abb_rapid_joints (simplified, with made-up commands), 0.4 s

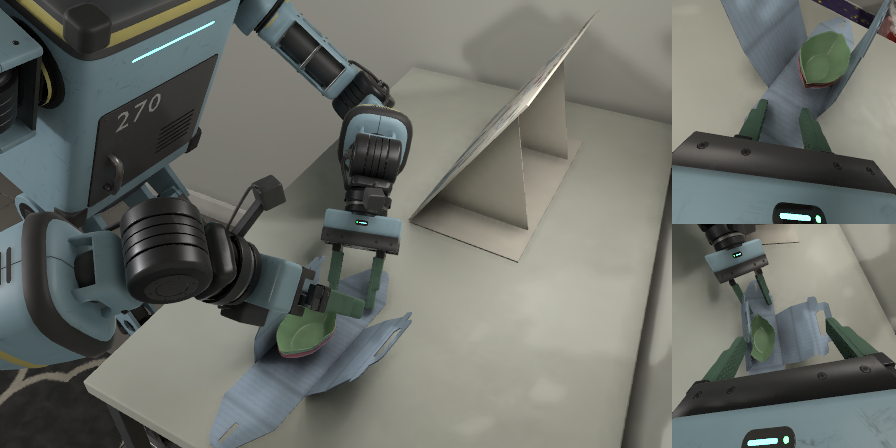R joints 86 59 -51 109 -82 65 -50, 532 -210 969, 27 65 -71, 96 -9 28, 110. L joints 74 17 -59 97 -123 58 -12, 514 -83 837, 22 -72 -66, -96 -29 0, 45. Torso joints 393. Base. Camera 783 -577 1443, -39 66 -64, 86 51 0
T_ROB_R: MoveAbsJ [86.4,59.1,-51.0,108.9,-82.5,64.9,-49.8], v10, fine, tool0;
T_ROB_R: g_MoveTo 110.0;
T_ROB_L: MoveAbsJ [73.5,16.8,-59.3,97.4,-122.7,58.0,-11.7], v10, fine, tool0;
T_ROB_L: g_MoveTo 44.9;
Set_torso [393.3];
Set_base [0.0,0.0,0.0];

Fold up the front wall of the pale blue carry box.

T_ROB_R: MoveAbsJ [88.0,53.0,-51.9,97.2,-81.5,68.0,-55.5], v150, fine, tool0;
T_ROB_L: MoveAbsJ [73.4,16.5,-59.8,96.6,-123.0,58.3,-11.9], v20, fine, tool0;
Set_base [-0.1,0.2,0.0];
